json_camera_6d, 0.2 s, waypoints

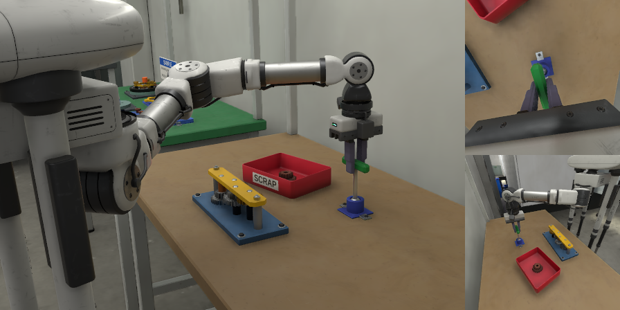R 280 26 1235, 5 95 30, 92 -16 36, 17. Base. Camera 1340, -5 -95 -30
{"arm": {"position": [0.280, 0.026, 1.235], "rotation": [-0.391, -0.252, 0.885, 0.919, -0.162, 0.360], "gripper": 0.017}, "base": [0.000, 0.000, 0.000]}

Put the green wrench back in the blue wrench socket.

{"arm": {"position": [0.280, 0.031, 1.237], "rotation": [-0.391, -0.252, 0.885, 0.919, -0.163, 0.359], "gripper": 0.008}, "base": [0.000, 0.000, 0.000]}
